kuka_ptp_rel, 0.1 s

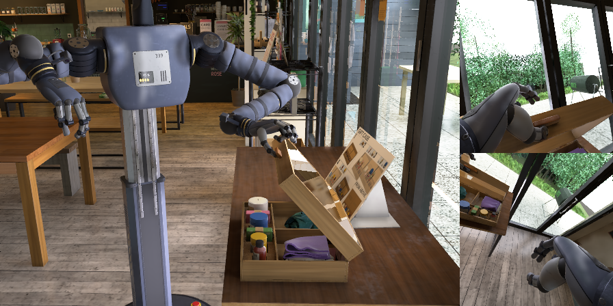R joints 62 80 -49 116 92 -67 -1, 479 -323 469, 0 1 -100, 82 57 1, 30, tips 15 24 124, 24 69 125, 6 69 125, -10 40 66, -21 39 60. L joints 41 59 -90 130 -39 -105 135, 476 292 339, 80 12 -59, -38 -65 -65, 56, tips 14 -11 124, 24 -82 125, 6 -83 125, -10 -41 66, -21 -39 60. Torso joints 930. Base. Camera 1617 -466 743, -85 43 -30, 45 89 -2

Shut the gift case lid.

R: PTP_REL {A1 0.15, A2 -0.06, A3 0.08, A4 -0.04, A5 0.07, A6 -0.21, A7 0.03}
L: PTP_REL {A1 -1.90, A2 -1.64, A3 0.23, A4 -0.86, A5 -2.44, A6 -0.84, A7 -0.67}
L: GRIP(56.7)
SET_torso({t1 -1.2})
